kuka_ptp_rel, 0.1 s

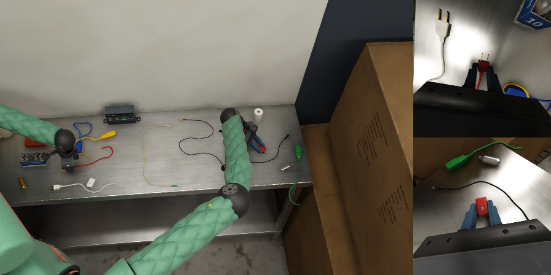R joints 88 22 -114 58 -120 93 -56, 1019 -330 18, 10 -74 -67, -99 -15 1, 24. L joints 100 66 -124 136 78 -77 -155, 491 318 16, -10 10 -99, 71 71 0, 21. Torso joints 736. Camera 71 -615 1624, 46 27 -85, 53 -85 2

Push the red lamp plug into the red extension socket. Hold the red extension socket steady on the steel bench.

R: GRIP(0.2)
L: GRIP(0.3)
